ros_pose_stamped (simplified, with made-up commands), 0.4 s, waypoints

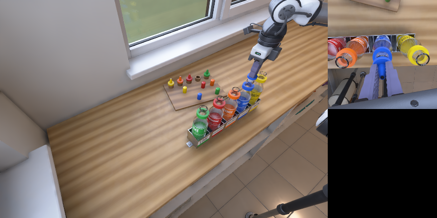R 553 -104 254, 0 1 -100, 28 -96 0, 13. Base. Camera 248 426 661, 59 -28 -76, -47 -88 -4
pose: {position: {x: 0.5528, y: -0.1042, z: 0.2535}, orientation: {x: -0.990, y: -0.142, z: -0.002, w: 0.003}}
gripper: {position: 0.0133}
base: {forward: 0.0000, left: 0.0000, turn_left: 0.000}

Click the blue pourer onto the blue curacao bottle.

pose: {position: {x: 0.5521, y: -0.1037, z: 0.2258}, orientation: {x: -0.990, y: -0.142, z: -0.002, w: 0.003}}
gripper: {position: 0.0000}
base: {forward: 0.0001, left: 0.0001, turn_left: 0.000}
